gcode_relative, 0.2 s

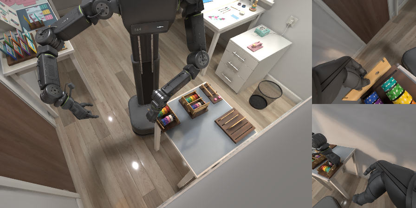R 425 -352 252, -35 53 -77, 92 35 -18, 39, tips 12 4 104, 12 74 105, 5 37 62, -8 34 56, -18 33 50. L 438 -40 81, -6 34 -94, -30 89 35, 0, tips 13 -32 104, 17 -44 105, 4 -44 104, -8 -34 56, -18 -33 50. Base. Camera 906 -140 986, -53 12 -84, 21 98 1

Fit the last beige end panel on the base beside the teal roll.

T1 G91 G1 X0.0 Y0.0 Z0.0 A0.0 B0.0 C0.0 S39.2
T2 G91 G1 X-0.5 Y5.5 Z-5.8 A0.5 B2.3 C-3.5 S0.0
